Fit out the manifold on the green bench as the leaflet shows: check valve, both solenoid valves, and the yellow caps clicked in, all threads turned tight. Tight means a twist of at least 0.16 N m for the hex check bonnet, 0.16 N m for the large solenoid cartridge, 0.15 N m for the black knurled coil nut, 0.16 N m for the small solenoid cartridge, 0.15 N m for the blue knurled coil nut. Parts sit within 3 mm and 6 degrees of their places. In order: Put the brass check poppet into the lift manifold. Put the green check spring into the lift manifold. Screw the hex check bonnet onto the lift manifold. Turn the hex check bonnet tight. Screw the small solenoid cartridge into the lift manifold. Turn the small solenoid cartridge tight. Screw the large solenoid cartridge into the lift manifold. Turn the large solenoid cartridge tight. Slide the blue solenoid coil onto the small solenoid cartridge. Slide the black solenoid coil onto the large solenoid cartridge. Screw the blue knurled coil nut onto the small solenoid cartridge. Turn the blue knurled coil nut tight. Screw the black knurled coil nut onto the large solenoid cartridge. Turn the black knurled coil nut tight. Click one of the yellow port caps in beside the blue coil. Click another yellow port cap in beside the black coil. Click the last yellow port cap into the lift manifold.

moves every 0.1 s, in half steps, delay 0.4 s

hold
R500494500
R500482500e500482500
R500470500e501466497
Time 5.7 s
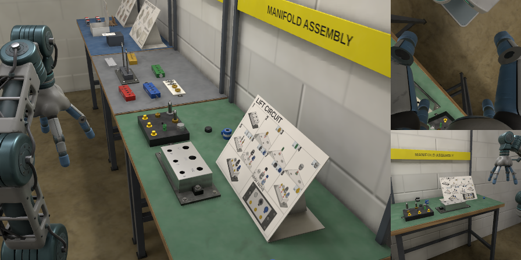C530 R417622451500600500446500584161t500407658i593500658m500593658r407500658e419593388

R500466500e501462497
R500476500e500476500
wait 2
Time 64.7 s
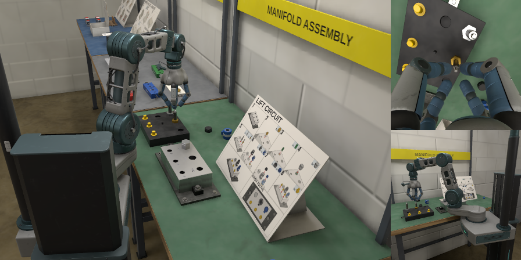C530 R485667607500600500600500498028t500477657i523500657m500523657r477500658e450589545

R500528500t500505500i495500500m500495500r505500500
R500514500t500505500i495500500m500495500r505500500
Rt500505500i495500500m500495500r505500500
Rt500505500i495500500m500495500r505500500
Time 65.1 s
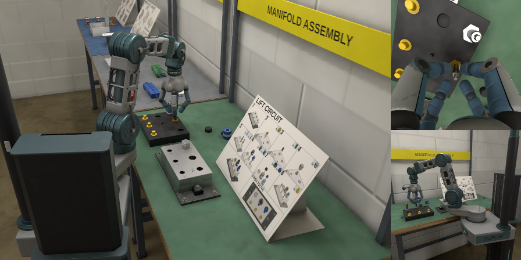C530 R485676607500600500600500498027t500477658i523500657m500523657r477500658e451589547

Rt500501500i495500500m500495500
Ri495500500m500499500r500500499
Rt500510495i487500493m500486493r515500492
Rt500519489i475500483m500474483r528500482
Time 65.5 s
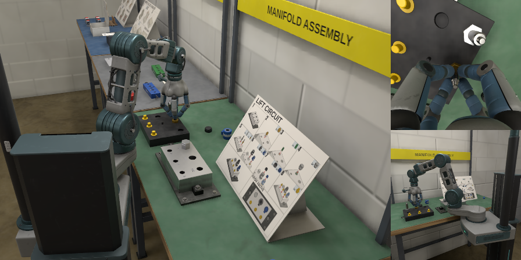C530 R485679607500600500600500498014t500484658i516500658m500516658r484500658e452590548

R499490498t500519489i474500482m500473482r529500482
R499470498i475500483
R500452500500498500500
R502444499500496500500
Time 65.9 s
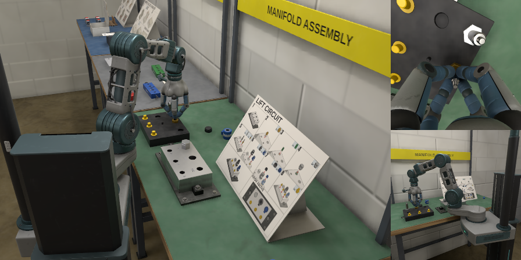C530 R485679607500600500600500498009t500486658i513500658m500514658r485500658e452590548

R507446485500484500500t500520488i472500480m500472480r531500479
R518456458500464500500t500522486i469500477m500469477r534500476
R532468430500440500500t500524484i466500474m500466474r537500473
R545480407497416499500i467500474e518488429
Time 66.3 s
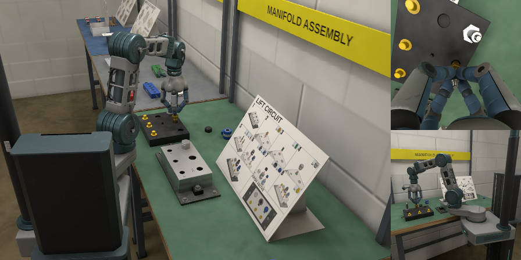C530 R485673607500600500600500499007t500487657i512500657m500513657r486500657e451589546

R551486397497400499500e521492422
R551490397498392501500m499466474
R544492401498390501500
R540492403498388501500
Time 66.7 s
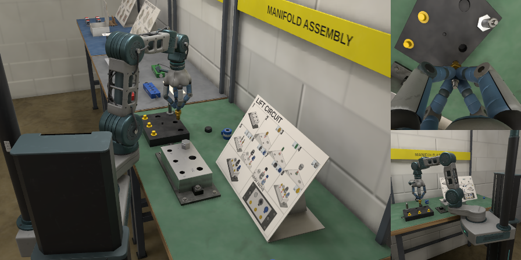C530 R490664597500600501595500531007t500487657i512500657m500513657r486500657e451587538

R536492403498388501500
R530494404498388501500
R525494404500388500500
R522492403500388500500
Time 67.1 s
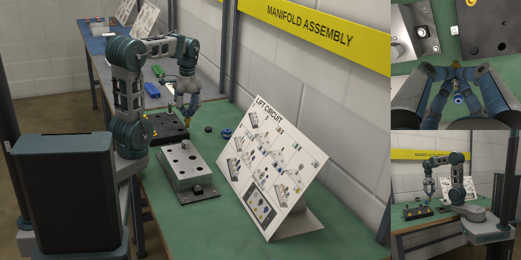C530 R500663575500600500546499589007t500487657i512500657m500513657r486500657e454586522

R519492401500388500500
R513492399497388499500
R510492394497388499500
R509492388498388501500
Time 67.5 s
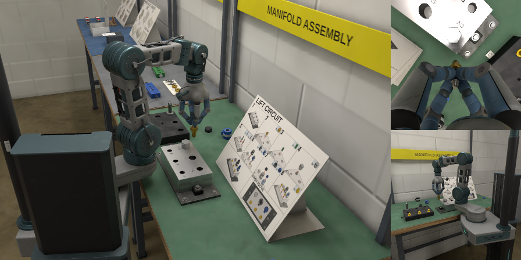C530 R506661555500600501467499594007t500487657i512500657m500513657r486500657e455586507

R507494384500394500500t500523485m499466474r537499472
R506498390500406500500m499466473r537499472
R503504409500426500500m499466473r537499472
R504510436498450501500i467499474m499466474r537499472
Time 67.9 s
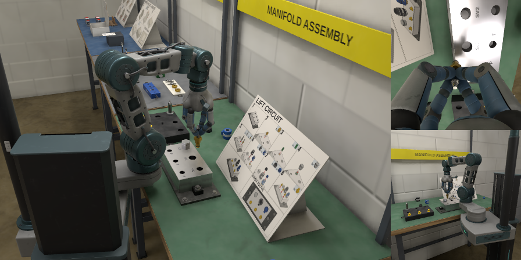C530 R509660533500600500409500541007t500487657i512500657m500513657r486500657e453588491

R503512464497472499500i467499474m498466474r537499472
R501506486i467499474m498466474r537499472
Ri467499474m498466474r537499472
Ri467499474m498466474r537499472
